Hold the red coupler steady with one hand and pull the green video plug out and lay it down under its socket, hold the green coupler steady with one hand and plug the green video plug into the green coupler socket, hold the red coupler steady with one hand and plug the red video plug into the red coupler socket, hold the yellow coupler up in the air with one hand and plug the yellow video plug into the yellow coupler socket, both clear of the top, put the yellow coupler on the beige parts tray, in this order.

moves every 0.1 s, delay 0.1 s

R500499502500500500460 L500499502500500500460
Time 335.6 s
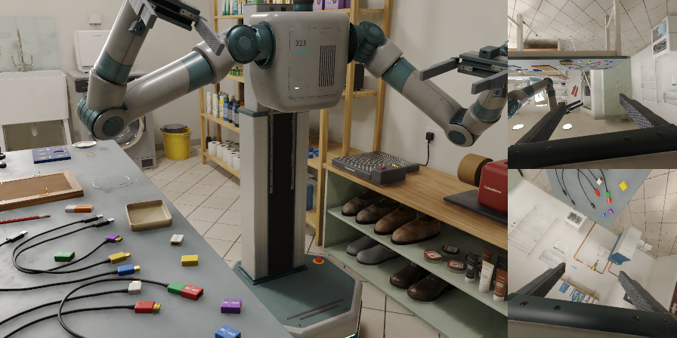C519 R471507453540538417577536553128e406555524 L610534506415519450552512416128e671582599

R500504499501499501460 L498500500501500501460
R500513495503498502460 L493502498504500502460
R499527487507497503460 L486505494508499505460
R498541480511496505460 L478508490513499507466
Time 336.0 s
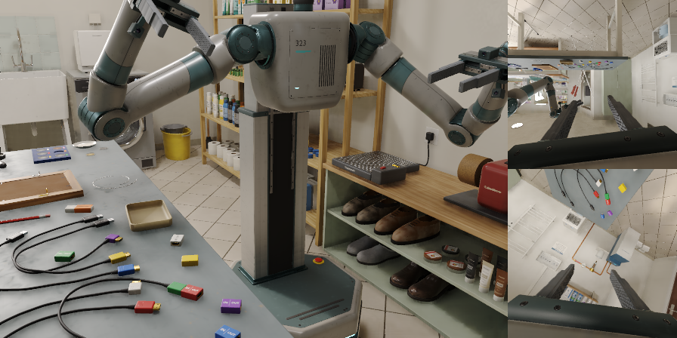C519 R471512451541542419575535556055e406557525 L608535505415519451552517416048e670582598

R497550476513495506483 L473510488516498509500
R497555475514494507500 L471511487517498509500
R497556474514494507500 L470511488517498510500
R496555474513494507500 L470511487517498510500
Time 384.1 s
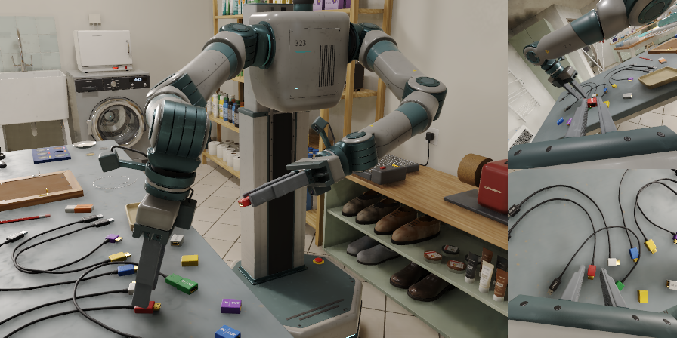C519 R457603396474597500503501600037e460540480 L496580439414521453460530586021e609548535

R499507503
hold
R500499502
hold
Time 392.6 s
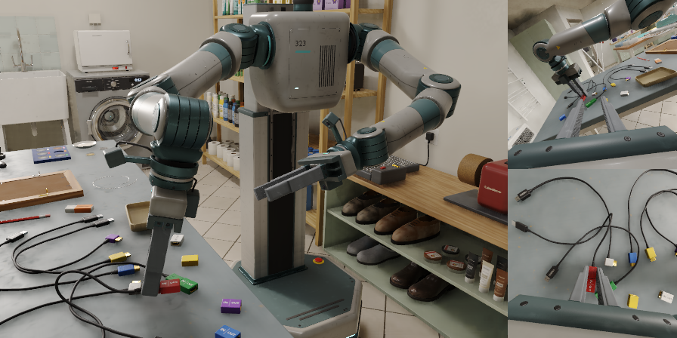C519 R458603398475597496485501599019e451541484 L503578443414521453460530586040e618546536

hold
hold
R501499501
hold
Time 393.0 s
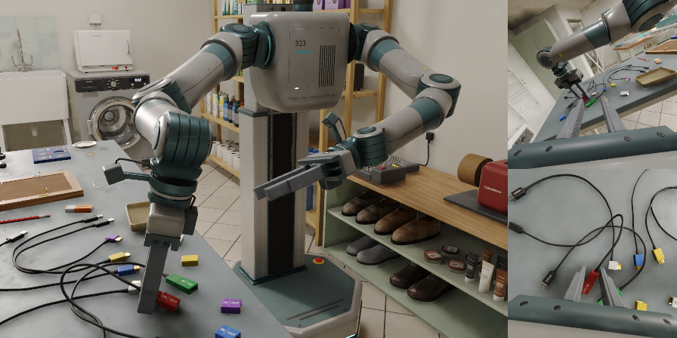C519 R457606398474596495485501599032e451542484 L503578443414521453460530586040e618546536

hold
hold
hold
hold
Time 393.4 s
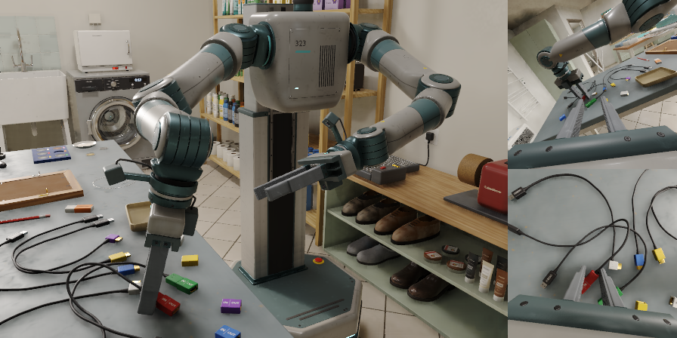C519 R457606397474596495485501599032e452542484 L503578443414521453460530586040e618546536

hold
hold
hold
hold
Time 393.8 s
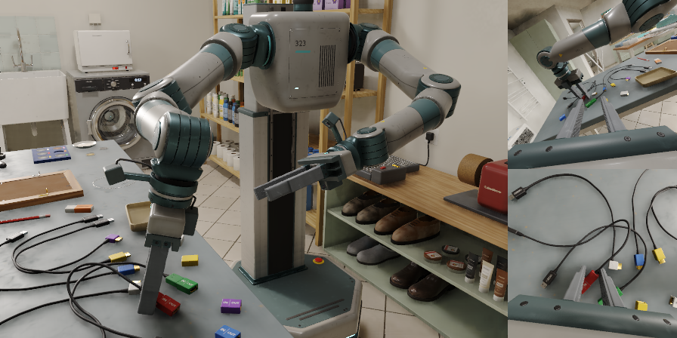C519 R457606397474596495485501599032e452542484 L503578443414521453460530586040e618546536

hold
R500498502500500500524 L495497506499499501500
R501497502 L488497513498497502500
R502492502 L477495523496494504500
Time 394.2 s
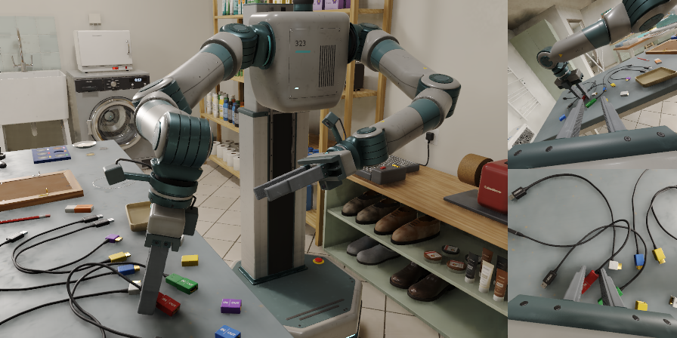C519 R457606397474597495485501599050e452542484 L502578443415520452459530586040e618547536

R504484503 L469494530495491506500
R507474506500500499500 L464493535495490507500e488528507
R509469511501500497500 L462493537495489508500e481531508
R510471523501501491500 L462492537495489508500e475533509
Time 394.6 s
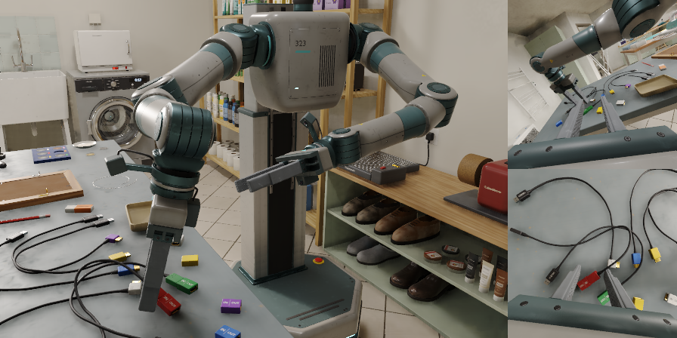C519 R459600398475597495485501599056e450540484 L491576454419512442448531579040e615555538

R509478535502501486500 L464493535495490507500
R507488546503502482500 L471493528495492505500
R508496551504502479500 L480495519497494504500
R509503553504502478500e451512534 L490497510
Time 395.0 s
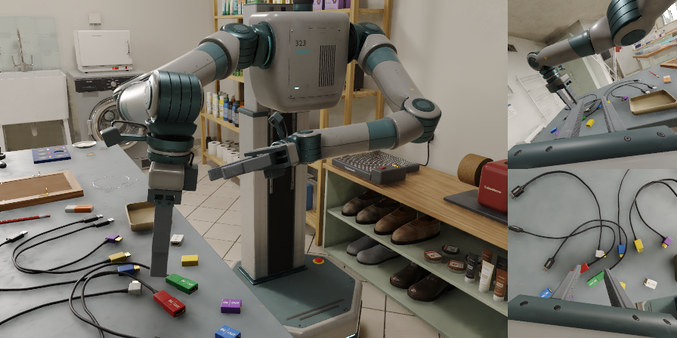C519 R462593411492600497487502599056e433541492 L478574465426502433436532570040e606566542

R509507552504502478500
R508508543504502482500
R506507532503502487500 L501498502
R504505519502501492500 L501498502499500500500
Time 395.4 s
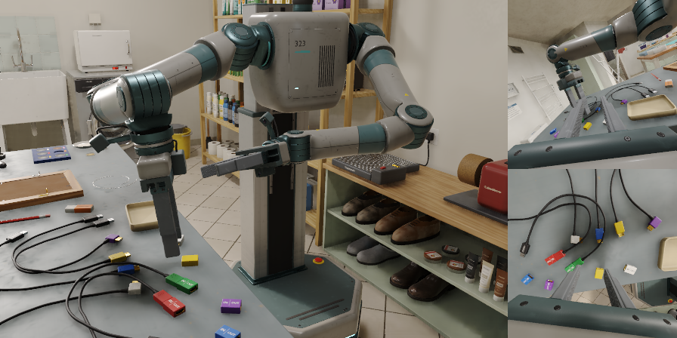C519 R465596427516599501489501599056e418543504 L477574466427500431435531569040e605567542

R502502509
hold
hold
hold
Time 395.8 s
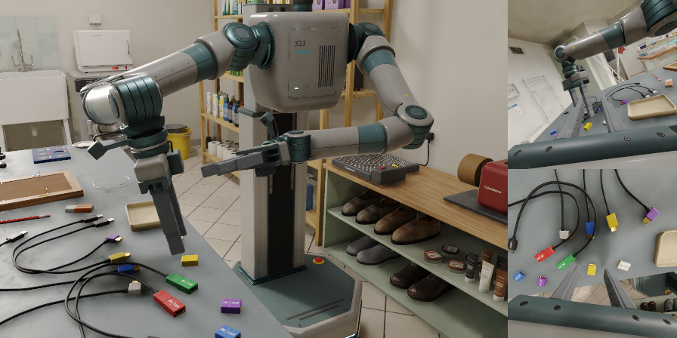C519 R465597430520598502490500600056e416543506 L477574467427500431435531569040e605568543

hold
hold
R501506502500500500484
R502513502
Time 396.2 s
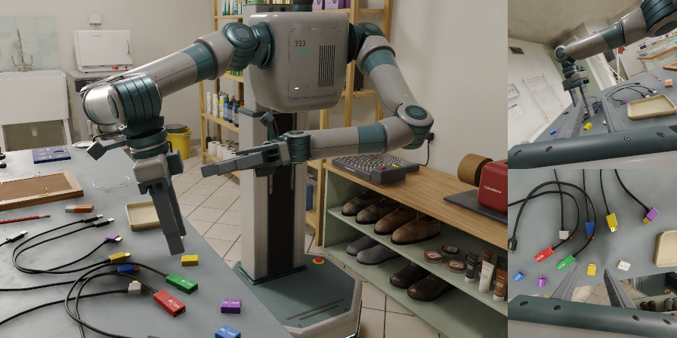C519 R465598431521598502490500600042e416543506 L477574467427500431435531569040e605568543

R502519502
R502518501
R502515502
R502510502
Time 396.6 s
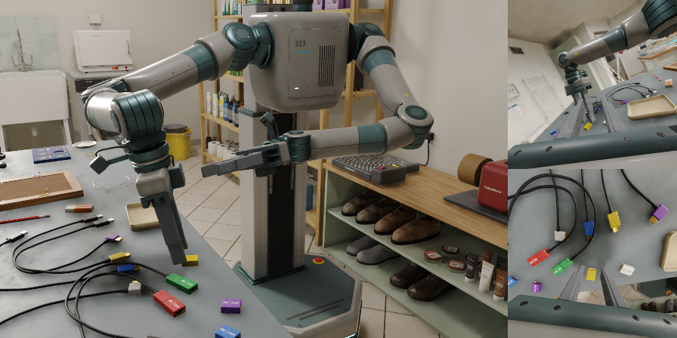C519 R466605431521598502490500600040e416545506 L477574467427500431435531569040e605568543

R501505502
hold
hold
R501498501500500500460
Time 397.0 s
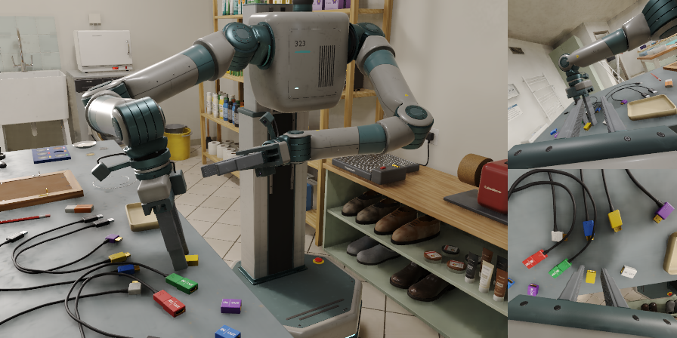C519 R466606431521598502490500600040e416546507 L477574467427500431435531569040e605568543

hold
hold
hold
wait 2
R500492502499499500500 L499499500
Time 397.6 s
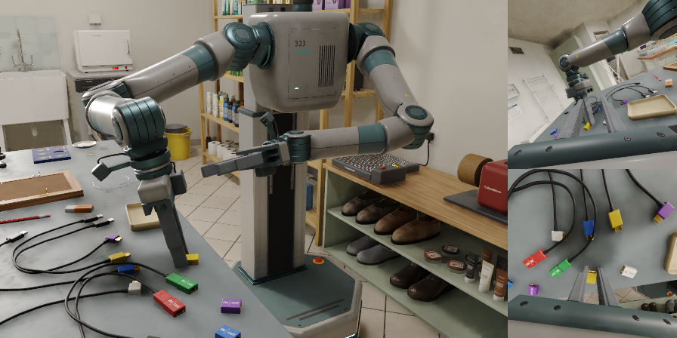C519 R466606431521598502490500600021e417546507 L477574467427500431435531569040e605568543

R500485504499498499500 L497499498
R500477510497493499500 L494499496
R499472516495488498500 L492499494
R499469522493484497500 L491498493
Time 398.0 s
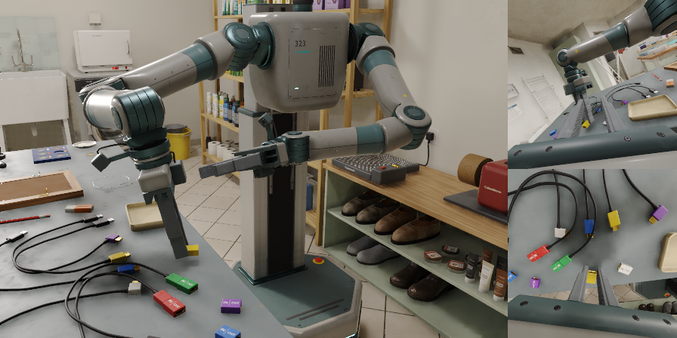C519 R466600433521598500483504598021e413542509 L475574465427500431435531569040e603568542

R499469526492482495500 L491498493
R499469528492481495500 L493499494
R499470528492480495500 L495499496
R499470527492480496500
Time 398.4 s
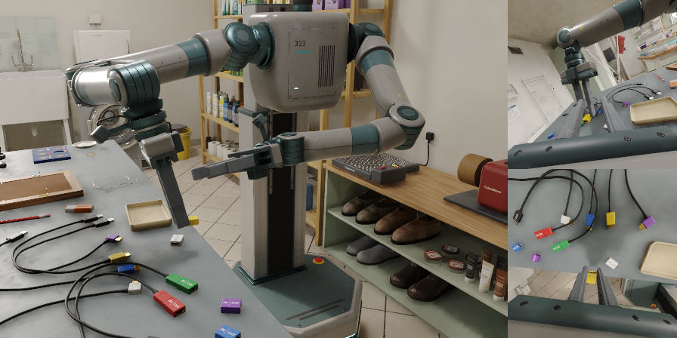C519 R466589443527596495461515591021e402530518 L472574462427500431435531569040e599568542

R499470527492480495500
R500470527492480495500
R500471527492481496500
R504477526494485497500
